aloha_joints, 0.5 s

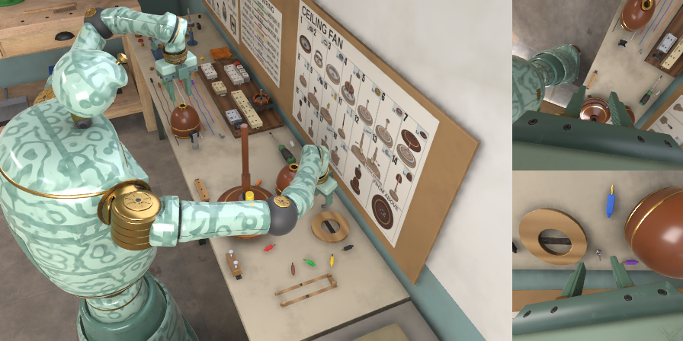R joints 84 28 -89 63 92 -77 58, 658 -221 62, 29 0 -96, -4 100 -1, 45. L joints 124 43 -90 114 157 -123 24, 402 176 342, -1 2 -100, 100 -3 -1, 42. Torso joints 314. Base. Camera -77 -864 1103, 42 58 -70, 80 -59 -1
[2.157, 0.756, -1.574, 1.996, 2.740, -2.151, 0.420, 0.38, 1.461, 0.491, -1.561, 1.100, 1.611, -1.340, 1.014, 0.41, 0.314, 0.000, 0.000, 0.000]

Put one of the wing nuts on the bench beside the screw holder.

[2.157, 0.756, -1.574, 1.996, 2.740, -2.151, 0.420, 0.38, 1.460, 0.476, -1.558, 1.085, 1.604, -1.330, 1.021, 0.41, 0.314, 0.000, 0.000, 0.000]
